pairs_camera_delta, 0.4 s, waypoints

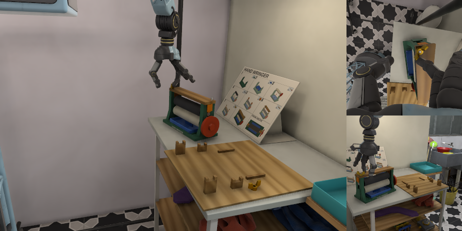R -34 -153 1242, -4 92 40, 93 -12 36, 58, tips 0 -39 175, 30 122 160, 0 42 179, -30 124 157. Camera 471, 3 -94 -33

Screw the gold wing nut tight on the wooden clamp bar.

position x=-25 y=-10 z=+29 rotation rx=-2.1 ry=-4.7 rz=-2.7 grip=-5 thumb thumb_x=+0 thumb_y=+0 thumb_z=+0 index index_x=+0 index_y=+4 index_z=-4 middle middle_x=+0 middle_y=-5 middle_z=-1 ring ring_x=+0 ring_y=+0 ring_z=+0
